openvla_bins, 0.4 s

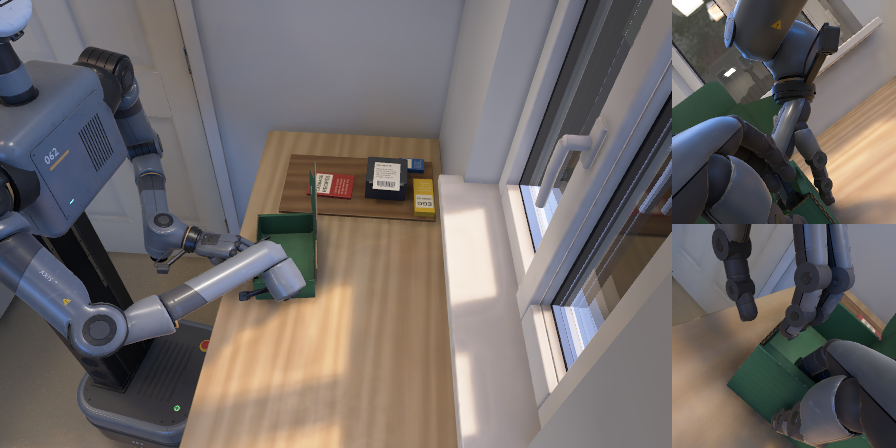R -140 176 1250, -1 68 73, -15 -73 67, 6, tips 17 49 123, 26 71 124, 6 70 123, -14 68 121. L -216 115 1221, 57 62 54, -81 30 51, 32, tips 16 -23 124, 26 -71 125, 6 -70 124, -15 -71 121. Base. Camera 1896, 0 -67 -74

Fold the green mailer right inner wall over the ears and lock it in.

128 128 128 128 128 128 0 128 128 128 128 128 128 128 128 128 128 128 128 131 134 140 128 127 127 84 128 128 128 128 128 128 128 128 128 128 128 128 128 128 128
